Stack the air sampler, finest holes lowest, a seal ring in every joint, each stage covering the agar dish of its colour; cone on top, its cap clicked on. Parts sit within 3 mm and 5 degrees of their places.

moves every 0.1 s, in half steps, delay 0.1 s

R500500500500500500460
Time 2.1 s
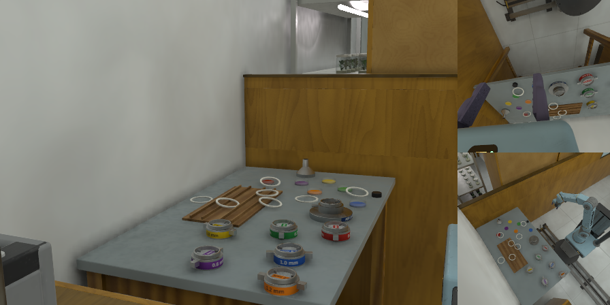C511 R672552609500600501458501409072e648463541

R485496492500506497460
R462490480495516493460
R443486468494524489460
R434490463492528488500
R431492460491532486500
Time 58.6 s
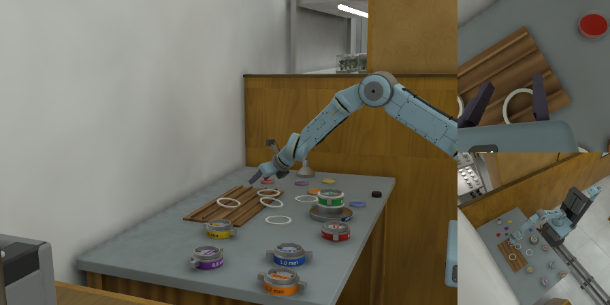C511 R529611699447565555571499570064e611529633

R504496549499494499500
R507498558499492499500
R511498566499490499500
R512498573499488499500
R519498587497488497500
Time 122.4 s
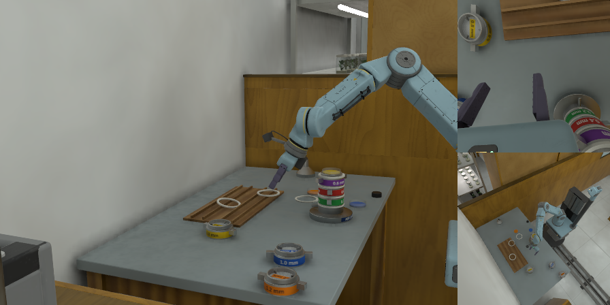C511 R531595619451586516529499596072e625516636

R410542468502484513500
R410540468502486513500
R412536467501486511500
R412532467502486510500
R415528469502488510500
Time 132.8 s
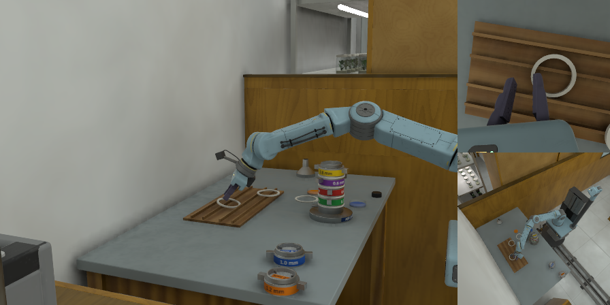C511 R496613650442580511509493599020e605555647

hold
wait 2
R503514500
R507526498
R506530500
R501522501
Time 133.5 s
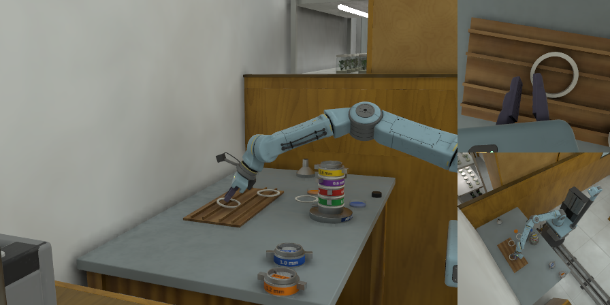C511 R497616650442580511509493599018e606555648

R499518501
R497514500
R497510500
R499506501
hold
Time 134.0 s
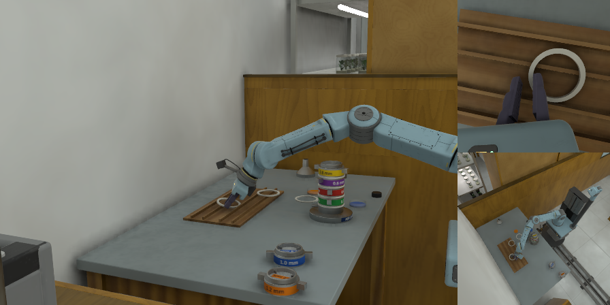C511 R496620650442580511509493599018e605558648

R500502500
hold
hold
R500500500500500500482
hold
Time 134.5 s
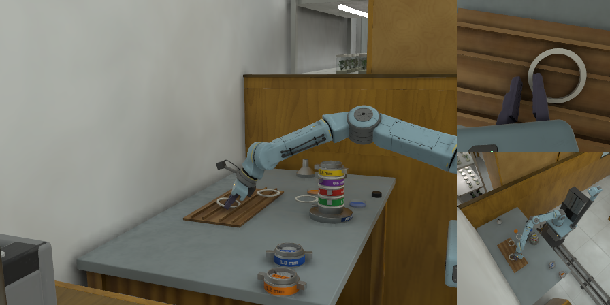C511 R496621650442580511509493599018e605558648

hold
hold
hold
hold
hold
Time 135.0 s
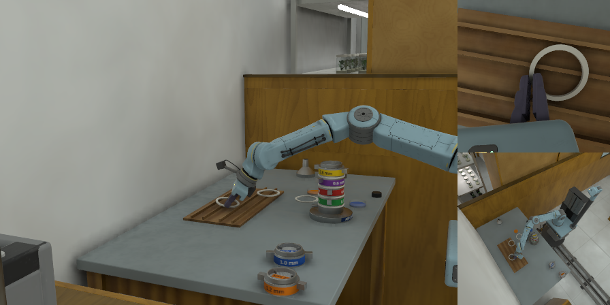C511 R496621650442580511509493599005e605558648

hold
R503488500
R507478498
R524472492
R542470484499500499500
R565458475496500496500
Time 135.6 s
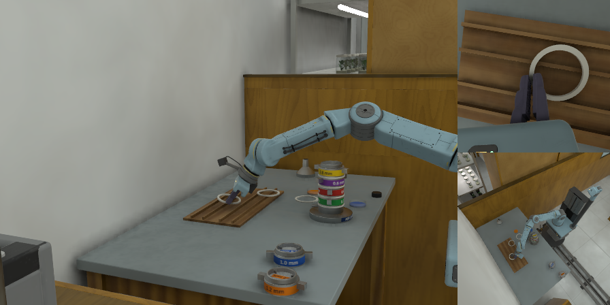C511 R498617649442580511509493599005e607554649

R582450471494502495500
R586444470493502493500
R588442468493500493500
R585438469493500493500e570426503
R585436469493502493500e571432499
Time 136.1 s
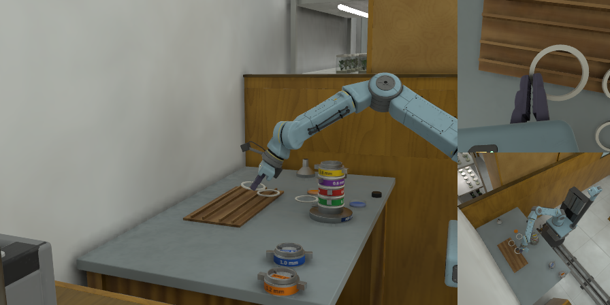C511 R520604642445583507509498600005e622531650

R585436469493502493500e572434495
R585436469491502492500
R586436467491502492500
R585440469493500493500
R589442467493500493500
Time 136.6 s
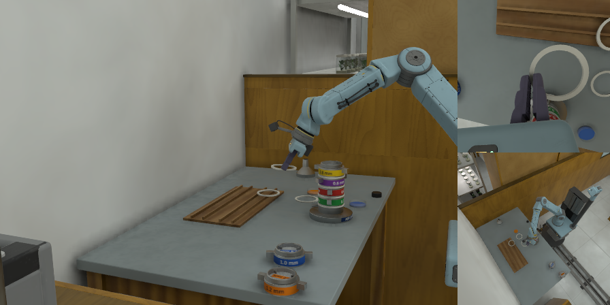C511 R543586633450586502511504599005e643513648

R592448467493502493500
R593462465491502495500
R593478465493500496500
R575502473496500496500
R553516480497500497500
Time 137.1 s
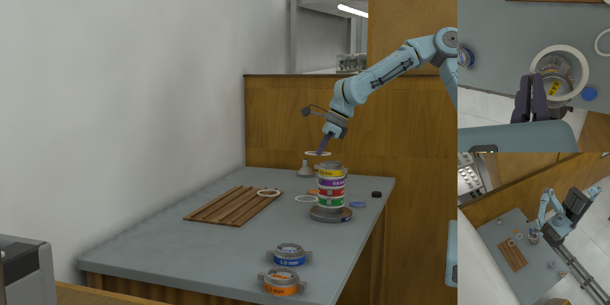C511 R570575623454589497512510599005e668498640

R526514489497500497500
hold
hold
R500500500
R500502500
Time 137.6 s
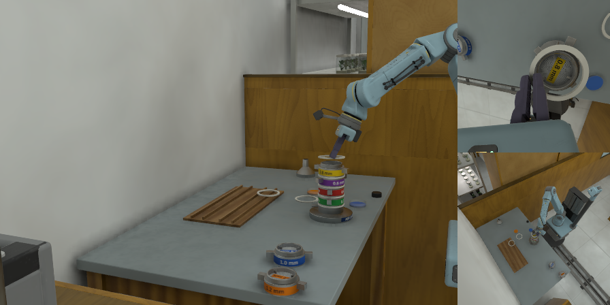C511 R575577621455589495513511599005e670497640

R500508500e496504507
R499514499
R499516499
R500514497
R500512500
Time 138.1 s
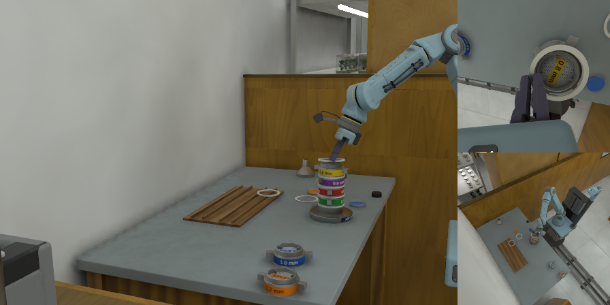C511 R575580621455589495513511599005e669498641

R500510500
hold
hold
hold
R499500499500500500510
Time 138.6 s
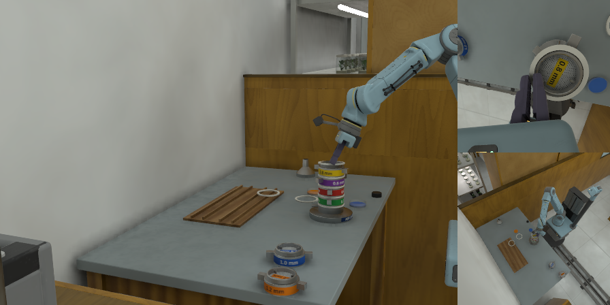C511 R575582621455589495513511599005e668498640

hold
R500500500
hold
hold
R500500503
R500500506
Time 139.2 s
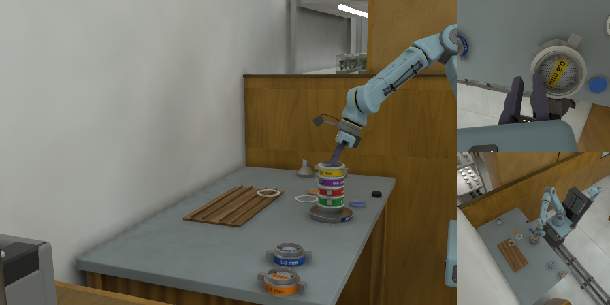C511 R575582621455589495513511599016e668498641

R500500503
hold
hold
hold
R500488500500500500540
R504476501500500500540
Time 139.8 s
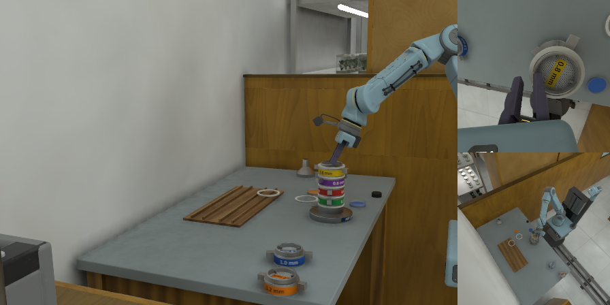C511 R575582621455589495513511599016e668498641

R524478506500500500540
R549490512501500499535
R571508523503498497500
R586526536504498496500
R581544551505498494500
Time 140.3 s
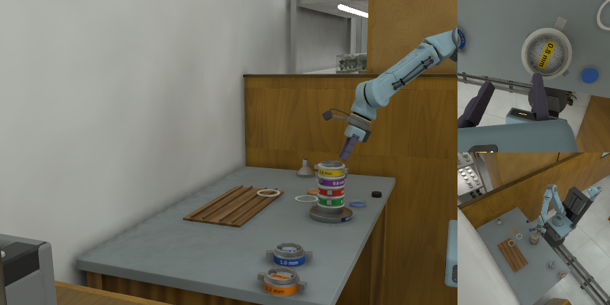C511 R584579624456590496512510599064e678497640

R571556561505498494500
R553564569505498494500
R542568576505498494500
R527572578505496494500
R516574578505496494500e486542557
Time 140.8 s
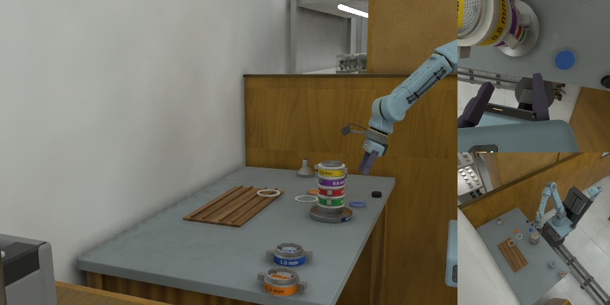C511 R602594641461592500511505599064e689501648

R503574578505498494500e478548561
R498572574505500494500e473550557
R499560555504500496500e477540544
R499546540503498497500e483530531
R500526521e489516515
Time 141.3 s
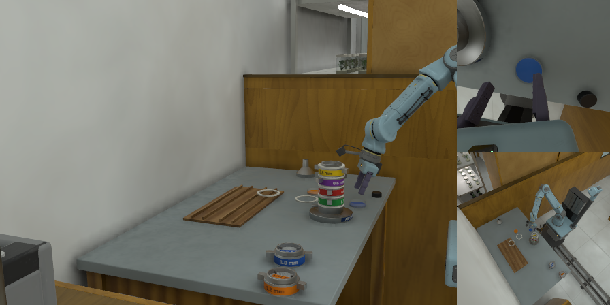C511 R604613660466594503508500600064e684514663

Re497504503
hold
hold
hold
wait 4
R500512500
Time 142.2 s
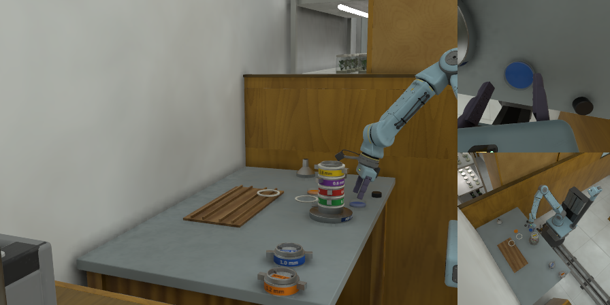C511 R604617663466594503508500600064e683516665

R500524500
R500526500
R501522499
R500516500
R500510500
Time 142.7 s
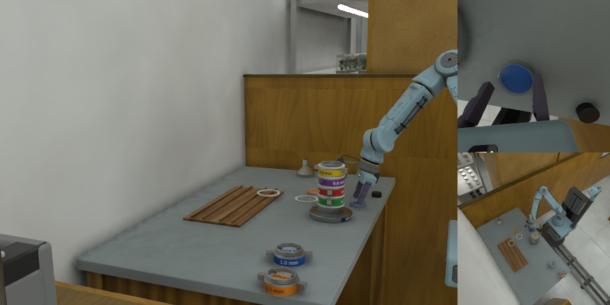C511 R604622663466594503508500600064e680517666

R500506500
R500502500
hold
hold
R500500500500500500489
hold
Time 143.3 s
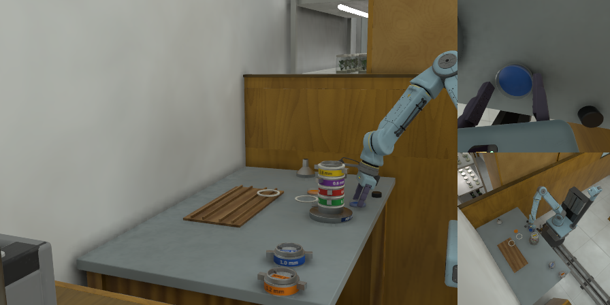C511 R604623663466594503508500600064e679518667

hold
hold
R500500500500500500497
hold
hold
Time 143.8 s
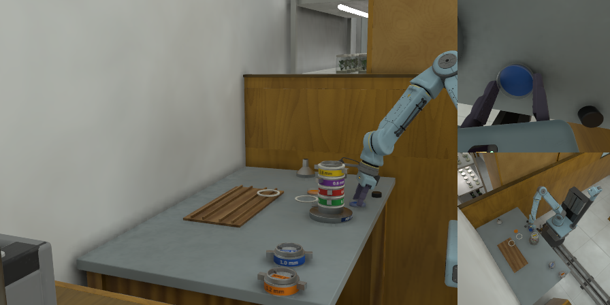C511 R604623663466594503508500600055e679518667

R500490500
R500476500
R499462499
R494450495500502500500e523482483
R490434491e526476477
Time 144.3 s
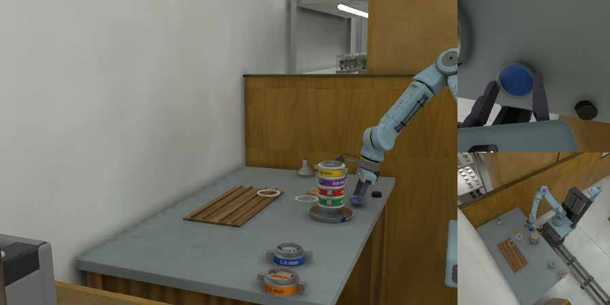C511 R603618663466594503508499600054e681516665

R486418485e525468469
R482412481500502500500e521468465
R478410480
R475412474
R470412470500502500500
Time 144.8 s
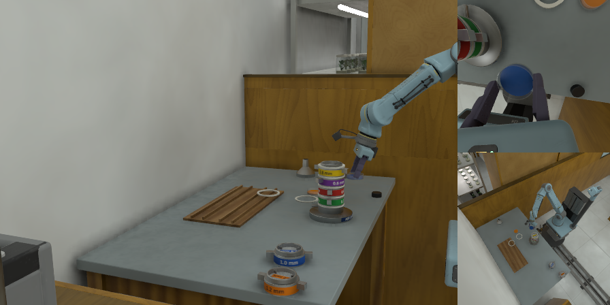C511 R599596659466594504510500600054e687508656

R464416465
R461422460500502500500e483478468
R452432452500502500500e472490486
R446448446500502500500e460492488
R443480444500502500500e444490482
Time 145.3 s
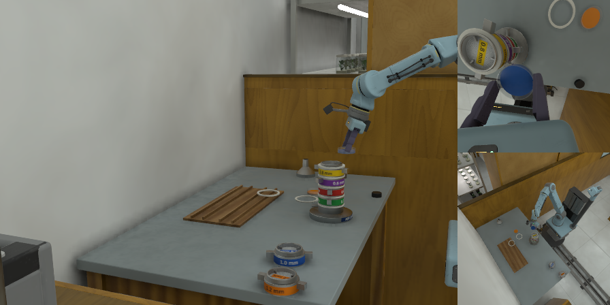C511 R589574648466594504511500599054e684501648

R443508444e437494481
R457526458e446500489
R476530476e464504498
R491520489e483502501
Re494502500
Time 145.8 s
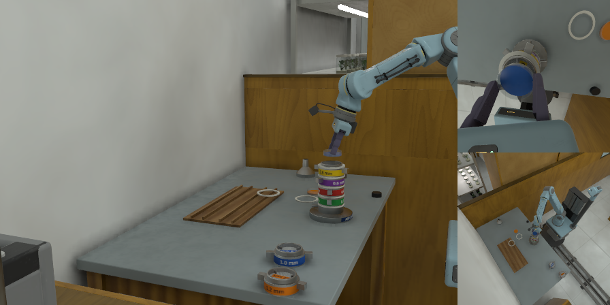C511 R577576636466594505512499599054e670500644

hold
R500500500
R500502500
R500510500
R500518500
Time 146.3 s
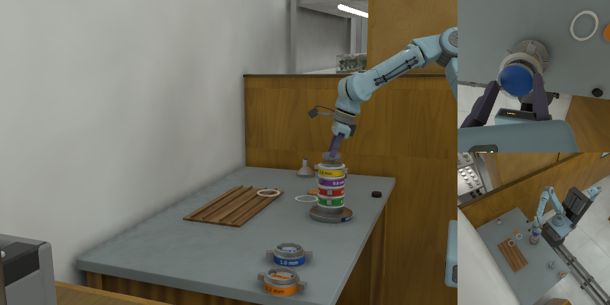C511 R576577635466594505512499599054e669500644

R500520500500502500500
R501516501
R500510500
R500508500
R500506500
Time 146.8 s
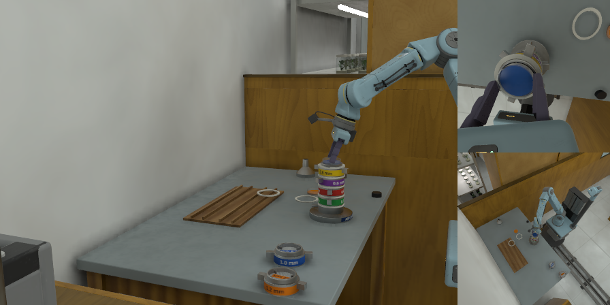C511 R576581636466594505513499599054e668501645

hold
hold
R500500500500500500508
hold
hold
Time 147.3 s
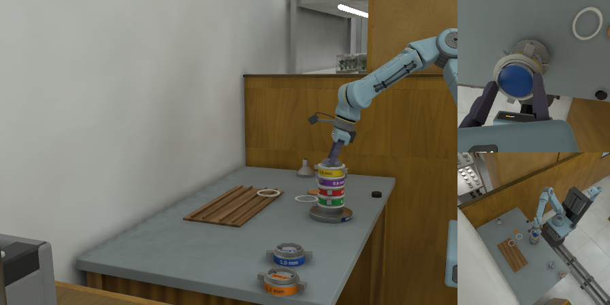C511 R576582636466594505513499599061e668501645

hold
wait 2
R500484503500500500510
R499468501
R492464488500496500500
R481472467500494500500
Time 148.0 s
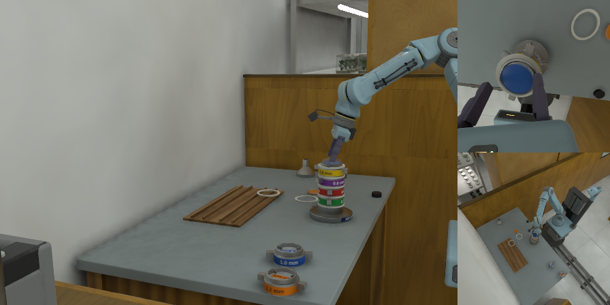C511 R576578636466594505513500599072e669500644

R467488441500490500500
R455504419500486500500e443506489
R450522412500484500500e430514491
R450532412500484500500e424518489
R451538413500484500500e421522486
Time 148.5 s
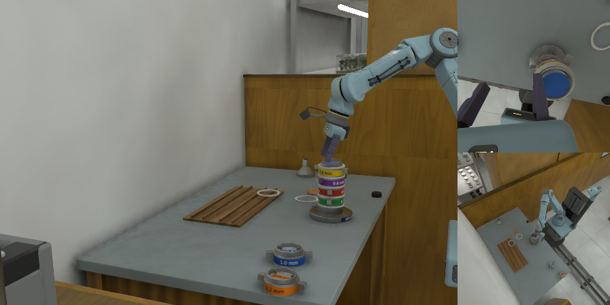C511 R567577619466594501502499600072e658501641

R454542416500482500500
R454548416500480500500
R455550419499480501500
R455550419499482501500
R454550416500482500500e418546478
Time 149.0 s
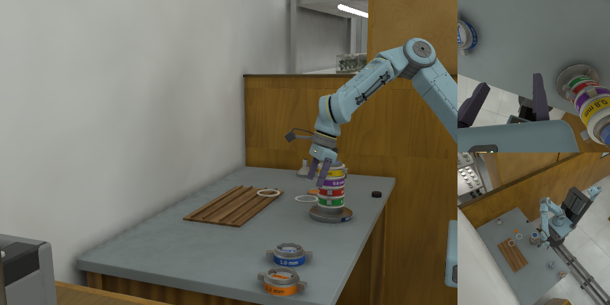C511 R554589596466594496485499599072e636509637

R454550416500480500500
R455550422499482501500
R455548419499482501500
R456546417500482500500
R456540417500484500500
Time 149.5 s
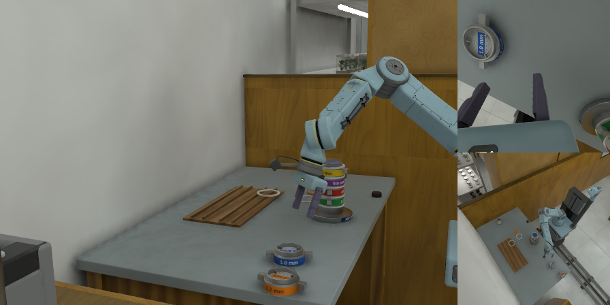C511 R541603573468594490468500595072e614522628

R456532420499486501500e442554454
R462522434499490501500e454546459
R472514451500494500500e468532466
R487504472501496501500
R495502490
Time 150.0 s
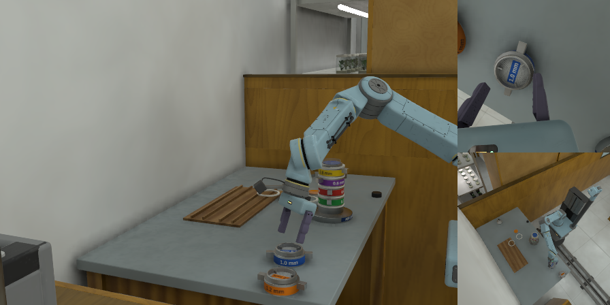C511 R531611554469594486458500591072e600535616

hold
hold
R500512503
R500522503
R499526501
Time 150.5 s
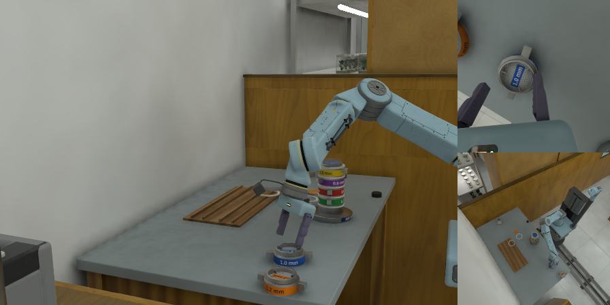C511 R530612553469594486457499590072e599535615

R500522500
R503518500
R501512499
R500506500
hold
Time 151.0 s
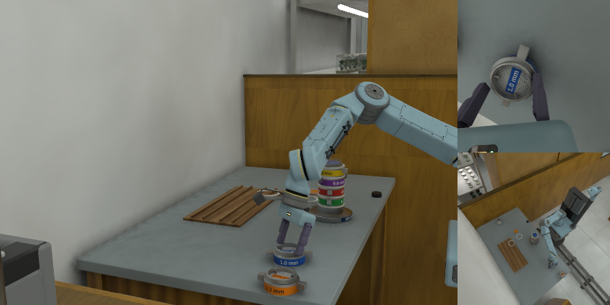C511 R530617553469594486457499590072e598538615

hold
hold
R500500500500500500487
hold
hold
hold
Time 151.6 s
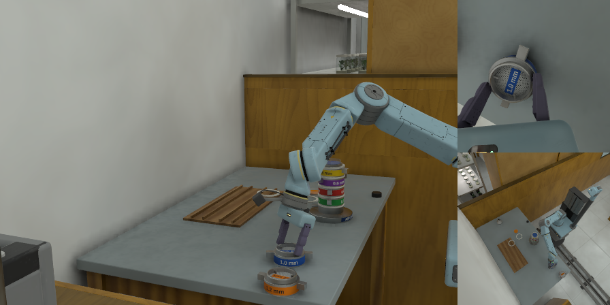C511 R530618553469594486457499590063e598538615

R500500500500500500493
hold
R500500500500500500504
hold
hold
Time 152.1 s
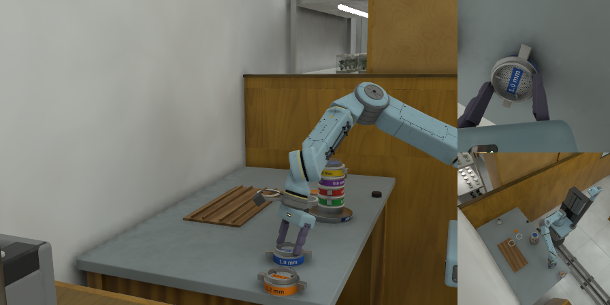C511 R530618553469594486457499590063e598538615

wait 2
R500488500
R500478503
R511470518500504500500
R522470538499506499500
R533460562499510499500
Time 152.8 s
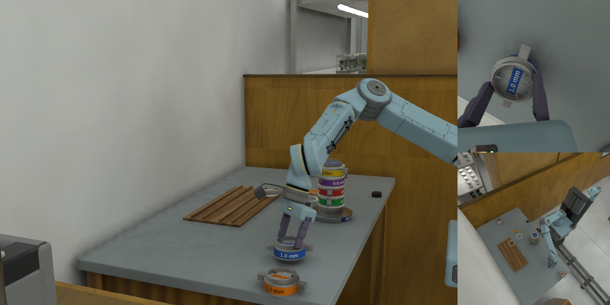C511 R532613556469594487459499591063e600535616

R541452574500514500500e557448551
R545444578500516500500
R544444580500516500500
R544440580500518500500
R544436580500518500500
